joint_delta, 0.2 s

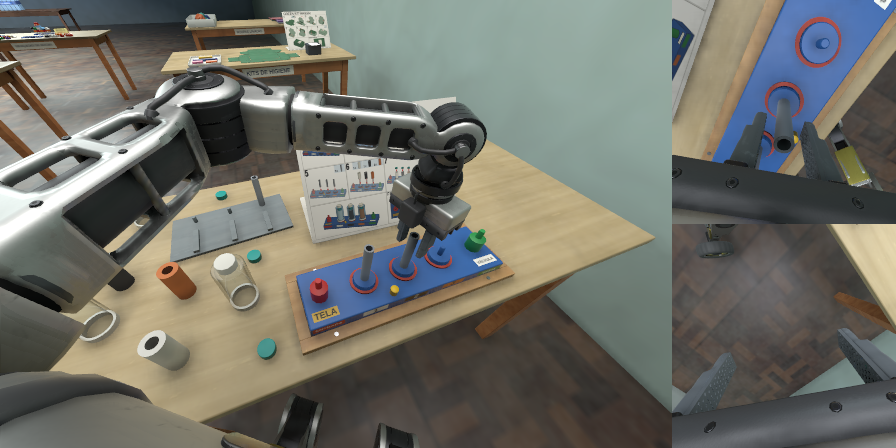R joints 138 90 -119 112 -83 107 -72, 330 -431 228, 1 0 -100, 100 9 1, 110. L joints 92 6 -95 84 -87 86 38, 426 -46 124, 0 0 -100, -64 -77 0, 38. Torso joints 349. Base. Head 15 46. Camera 118 21 463, 67 18 -72, 26 -97 0

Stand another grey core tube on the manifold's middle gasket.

L500500500501500500500505 E500500
